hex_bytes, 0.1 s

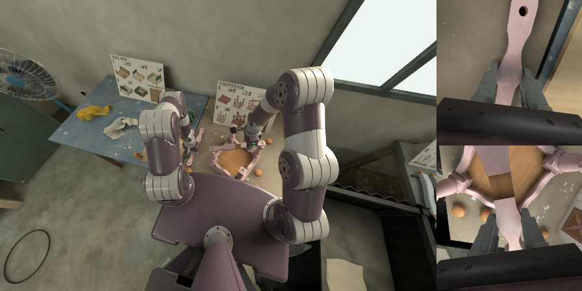R 156 693 356, 0 100 0, -12 0 99, 37. L -168 900 407, 0 100 0, -96 0 26, 37. Base. Camera 1675, 0 89 45, 100 0 0

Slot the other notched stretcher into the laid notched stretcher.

800800800800800800FF5800800800800800800B5F800800800
